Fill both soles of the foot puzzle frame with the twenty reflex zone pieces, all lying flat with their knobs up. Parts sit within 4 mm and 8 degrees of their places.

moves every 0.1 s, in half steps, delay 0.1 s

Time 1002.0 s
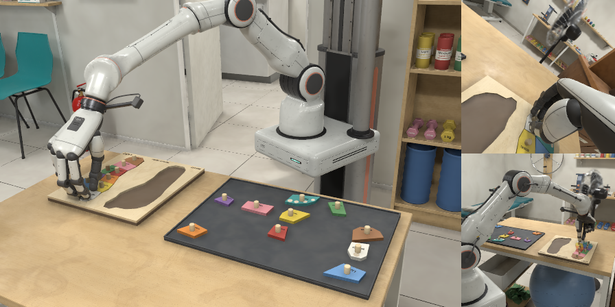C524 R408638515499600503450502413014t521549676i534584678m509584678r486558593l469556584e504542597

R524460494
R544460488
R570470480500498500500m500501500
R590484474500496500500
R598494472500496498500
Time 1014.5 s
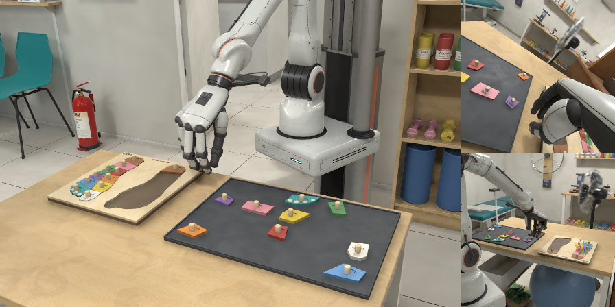C524 R486629524499600499438499422016t522548677i534585678m509585678r486557594l470556584e555516628

R576498424
R572500430500502498500
R564502436500502498500
R554508446500502500500
R544514458
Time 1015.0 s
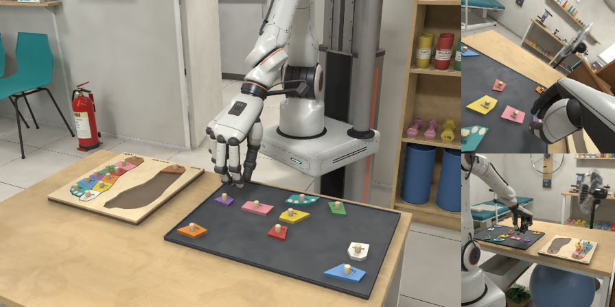C524 R506630504500600500435500424016t522548677i534585678m509585678r486557594l470556584e553517619

R530518472
R516518486498500498500
R506514496
hold
hold
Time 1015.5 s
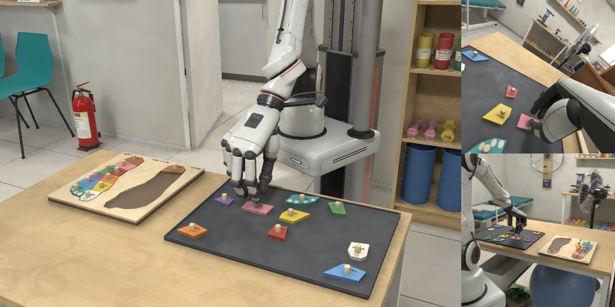C524 R513634497499600500435500424016t522548677i534585678m509585678r486557594l470556584e552518612

R500498502
hold
R500506502
R500518504
R500524504t500505500i500494500m500494500
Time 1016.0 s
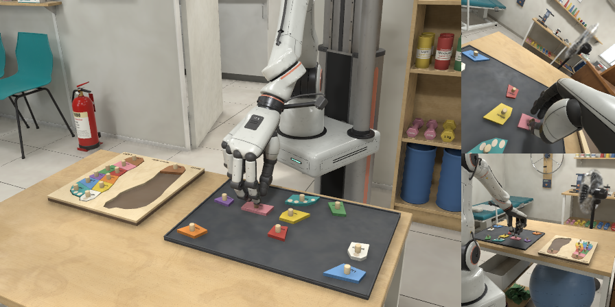C524 R513636497500600500435500424016t522548677i534585678m509585678r486557594l470556584e552518612

R498520502
R500512502t500505500i499493500m500494500
R500504502t500505500i499493500m500494500
Rm500494500
Rt500501499i500498499m500498499
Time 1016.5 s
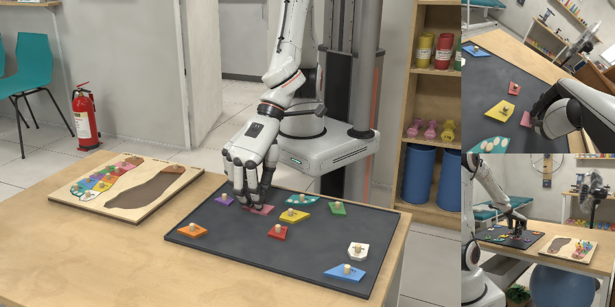C524 R513640497500600500435500424003t522553677i534577679m509577679r486557594l470556584e552519609

R500494502t500503498i500498498m500499498r500501498l500500499
R500484504i500499499r500501496l500500497
R492468508t500505499i500498500m500498499
R482456514500498500500r500501496l500501497
R464456528500496500500
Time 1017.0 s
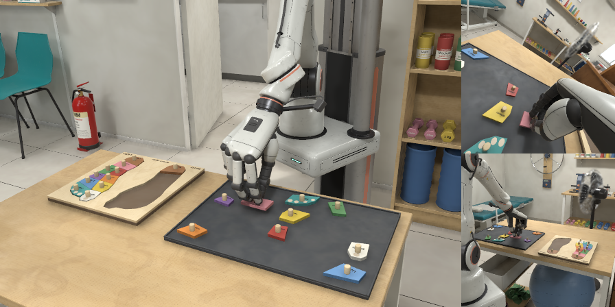C524 R512635498500600500435500424002t522554676i534576679m509577678r486558590l470556581e552518611

R444466544500494500500
R428480556500492500500
R420490562500492500500
R418496566500492500500
R418498566500492502500
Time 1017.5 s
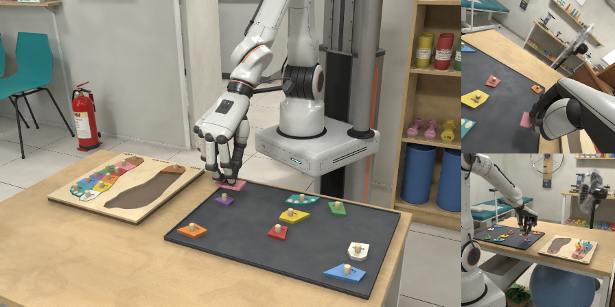C524 R495629511500600500440500420001t522554677i534576679m509577678r486558588l469557580e552517621

R420500564502492502500
R420498562502492502500
R420498564500492502500
R418498566500492500500
R420500564502492500500
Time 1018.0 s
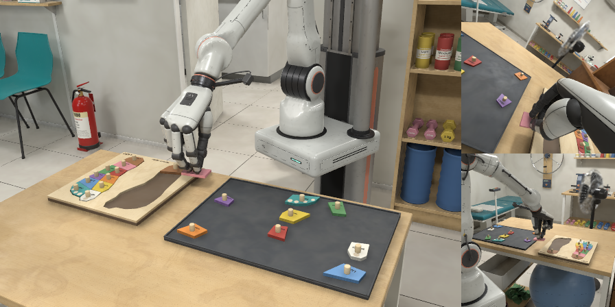C524 R473629528500600499447499415001t522554677i534576679m509577678r486558588l469557580e551517624

R428506558502492502500
R438514550502492502500
R452520538502494502500
R468526528
R482524516
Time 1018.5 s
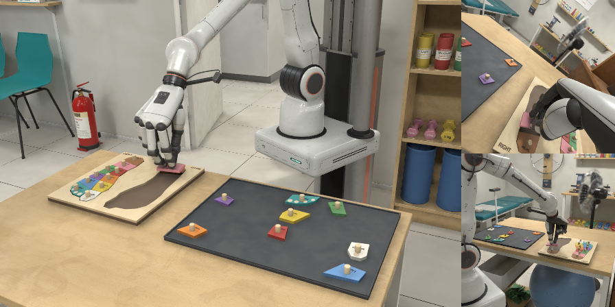C524 R456633541500600500453500412001t522554677i534576679m509577678r486558588l469557580e543518622

R494518506500500502500
hold
R502502502
hold
hold
